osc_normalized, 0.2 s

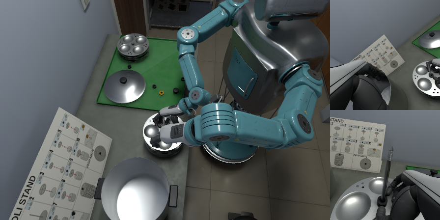R 585 126 105, 39 39 -84, 71 -70 0, 16, tips 17 25 107, 18 68 108, 7 44 67. L 604 301 368, -14 -3 -99, -88 45 11, 96, tips 15 12 123, 21 -106 124, 4 -106 125. Base. Camera 717 536 989, -17 -49 -86, -93 36 -2

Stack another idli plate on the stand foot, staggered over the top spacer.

[0.000, 0.000, 0.000, 0.000, 0.000, 0.000, 0.66, 0.000, 0.000, 0.000, 0.000, 0.000, 0.000, 0.000, 0.000, 0.031, 0.000, 0.000, 0.000, 0.000, 0.000, 0.000, -1.00, 0.000, 0.000, 0.000, 0.000, 0.000, 0.000, 0.000, 0.000, 0.000, 0.000, 0.000, 0.000]
